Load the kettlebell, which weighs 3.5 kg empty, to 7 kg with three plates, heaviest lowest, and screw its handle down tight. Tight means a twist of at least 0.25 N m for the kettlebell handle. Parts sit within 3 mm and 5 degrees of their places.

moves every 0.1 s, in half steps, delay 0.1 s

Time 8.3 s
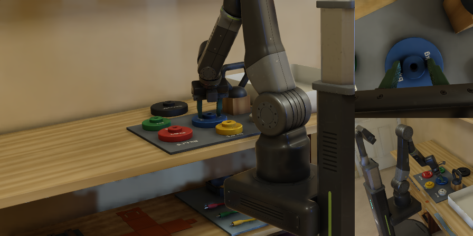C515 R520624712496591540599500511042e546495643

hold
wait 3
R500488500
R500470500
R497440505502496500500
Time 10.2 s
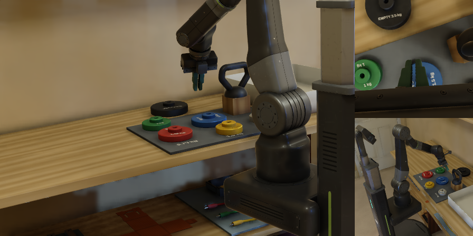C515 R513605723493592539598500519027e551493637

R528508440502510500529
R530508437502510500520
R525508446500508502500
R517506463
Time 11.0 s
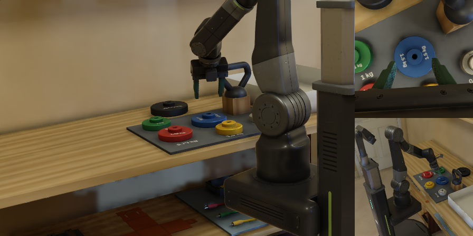C515 R520607708496591541599500511066e559492627

hold
hold
R500500500
R501510506
R500522512
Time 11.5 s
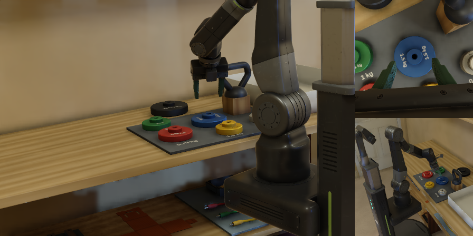C515 R520607708495591541599500511066e559492627

R497540521
R497552525
R498558518
R499552508
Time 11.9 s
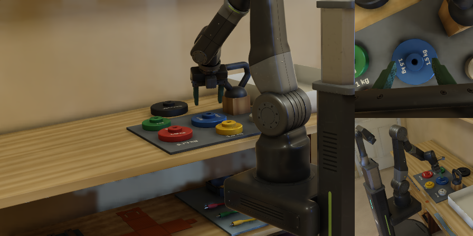C515 R520615712496591540599500511066e552493635

R499540504
R500528500
R500514498
R502504498
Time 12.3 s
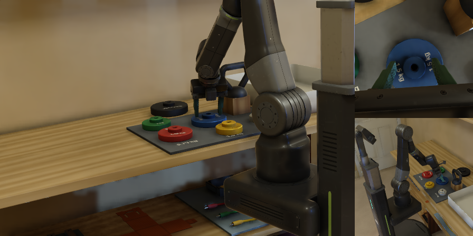C515 R519624713496591540599500511066e545495644

hold
R502500500500500500464
hold
hold
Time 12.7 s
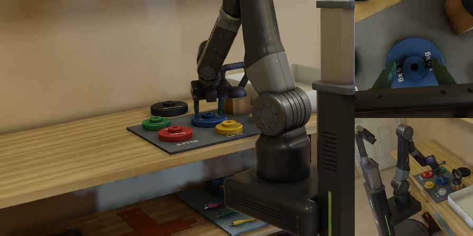C515 R520624713496591541599500511066e545495644

hold
R500500500
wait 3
R500496500
R500492500
R500488500
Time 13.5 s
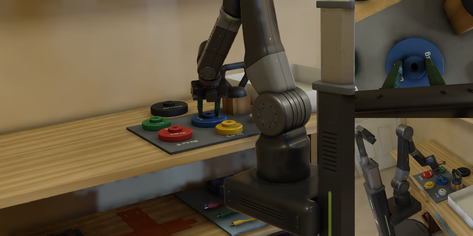C515 R520624713496591540599500511042e545495644

R500482500500500500500
R500476498
R499474496
R499468496
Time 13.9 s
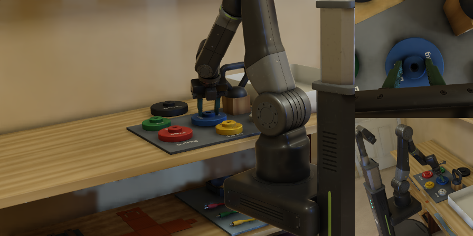C515 R520622713496592540599500511042e547495642

R501470496
R499478496
hold
hold
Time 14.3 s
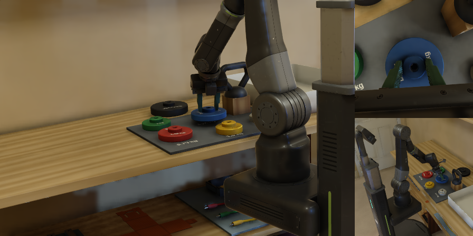C515 R519619713496592540599500511042e549494639

hold
R502486498
R502482498
R502476498
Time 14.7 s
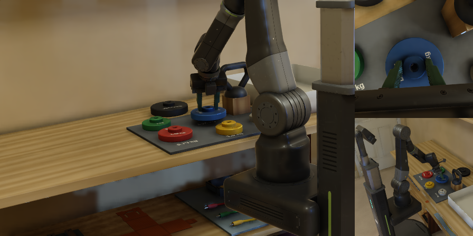C515 R519618713496592540599500511042e549494639

R500472498
R498468502502498500500
R499466504
R495464509502498502500
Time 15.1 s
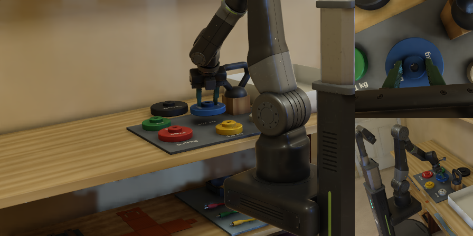C515 R519614714496591540599500512042e551493636

R493464511
R489466520500498500500
R484466528500498500500
R475470542502496500500
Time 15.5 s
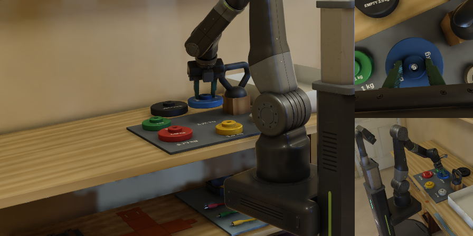C515 R517608717495592540599500513042e553493634

R471474552
R466476563502496500500
R463474572502496502500
R468478575500496502500
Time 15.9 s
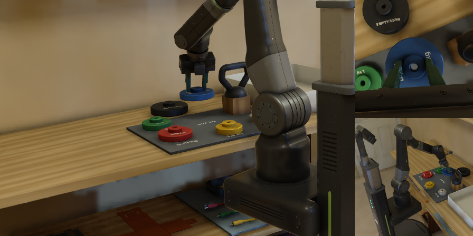C515 R511605730494591540599500516042e548494641

R476484578500496502500
R491492580502496500500
R505498580502494500500
R518506570
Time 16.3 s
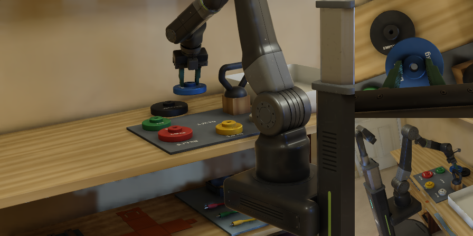C515 R507605750492592539598500520042e541499656

R526510559502496500500
R528508545
R526504531502498500500
R521500517
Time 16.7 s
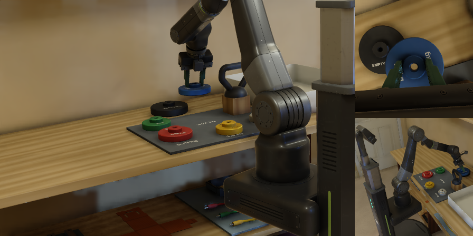C515 R512609761491592539598500522042e540503664

R514498510
R506494503
hold
hold
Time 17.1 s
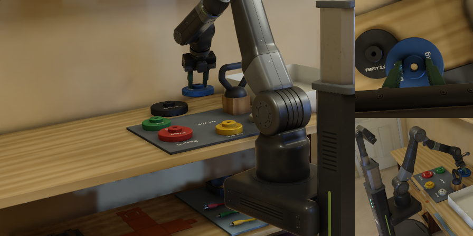C515 R514610763491591539598500522042e540503666

hold
hold
hold
R501488496
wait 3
R492490497
R482490498
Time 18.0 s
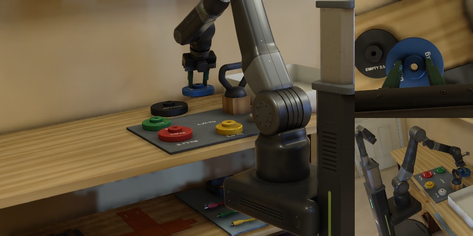C515 R514610762491591539598500522042e540503666

R468490500
R456490502
R440492502
R430492504
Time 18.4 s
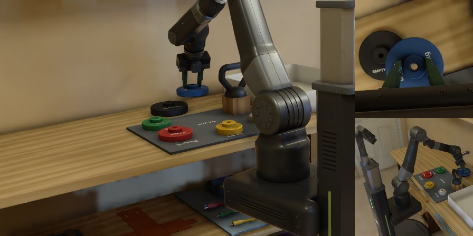C515 R508610763491592539598500522042e537505667

R426494504
R432492505502498502500
R446500503
R464508503
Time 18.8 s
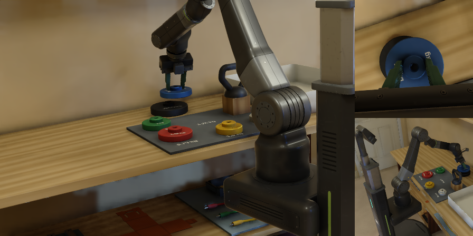C515 R492611765491591539597500522042e530508670

R480518499
R494518497
R499516496
R502512498
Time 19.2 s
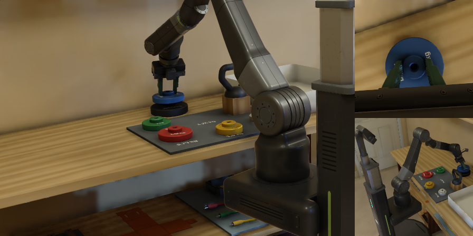C515 R487616766491591540597500523042e525511672

R501508496
R499506496
R502496498
hold
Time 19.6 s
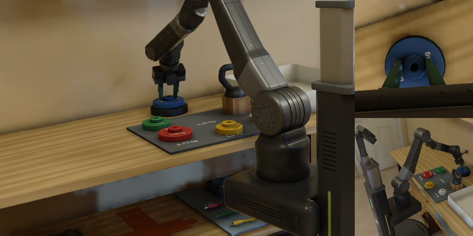C515 R487620766491591540597500523042e524513674

hold
R500500498500500500524
hold
hold
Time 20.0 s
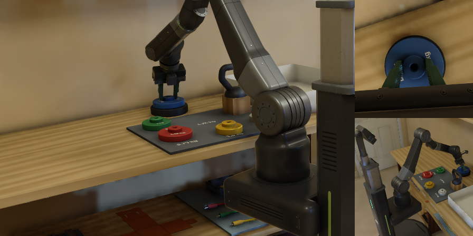C515 R487620766491591540597500523055e524513674

R502502498
hold
hold
R502492498
